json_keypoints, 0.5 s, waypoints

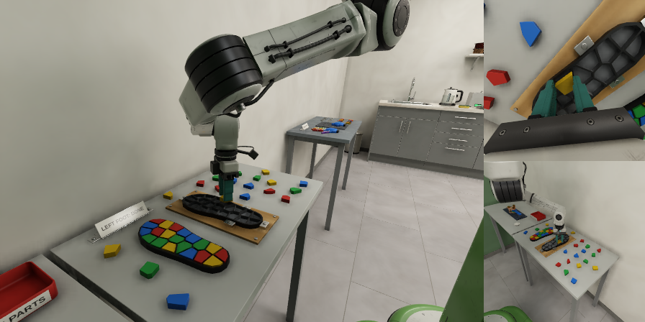R 663 15 53, 0 0 -100, -72 70 0, 32. Base. Camera 361 640 414, 35 -88 -33, -92 -38 3
{"arm": {"points": [663.2, 15.1, 172.9, 681.4, -2.7, 52.8, 644.5, 33.3, 52.9]}, "base": [0.0, 0.0, 0.000]}

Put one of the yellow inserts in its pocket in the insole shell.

{"arm": {"points": [663.1, 13.6, 158.2, 670.0, 6.9, 38.2, 655.5, 20.8, 38.3]}, "base": [0.1, 0.0, 0.000]}
